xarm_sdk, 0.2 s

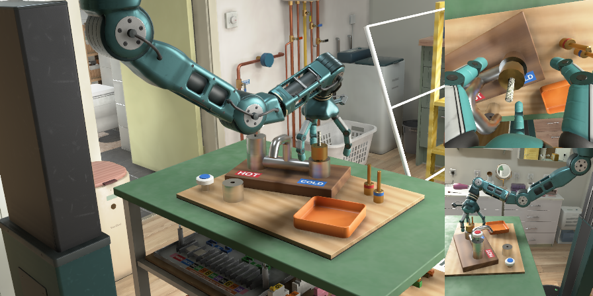R 639 -44 124, 0 0 -100, -59 -81 0, 121, tips 0 -69 152, 59 34 153, -60 34 153. Base. Camera -512 -925 631, 63 70 -32, 73 -68 -6
arm.set_servo_cartesian([638.8, -43.9, 124.0, 179.9, -0.1, -36.1])
arm.set_gripper_position(696)
arm.move_thumb(0.0, -68.9, 152.2)
arm.move_index(59.4, 34.3, 153.0)
arm.move_middle(-59.7, 34.5, 152.8)
base.move(0.0, 0.0, 0.0)

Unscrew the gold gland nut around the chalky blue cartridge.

arm.set_servo_cartesian([636.5, -44.8, 124.2, 180.0, -0.1, -40.4])
arm.set_gripper_position(699)
arm.move_thumb(0.0, -68.9, 153.0)
arm.move_index(59.8, 34.3, 152.9)
arm.move_middle(-60.2, 34.5, 152.7)
